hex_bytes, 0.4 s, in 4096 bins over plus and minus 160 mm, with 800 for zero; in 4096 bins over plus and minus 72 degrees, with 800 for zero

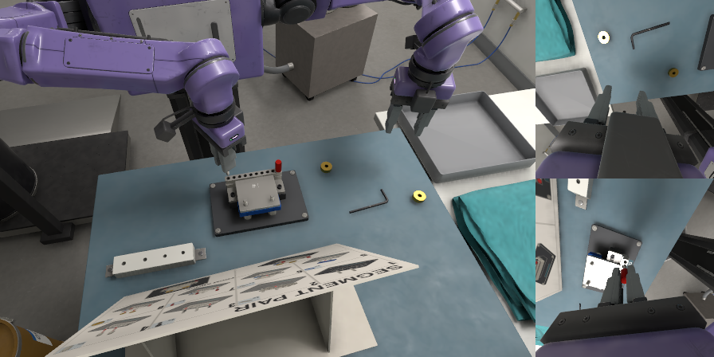R -94 514 409, 0 100 0, -65 0 76, 13. L 265 496 480, 0 100 0, -99 0 16, 46. Base. Camera 1537, -2 81 58, 100 2 0

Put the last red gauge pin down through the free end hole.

8007FE80B800800800FFF800800800800800800820800800800
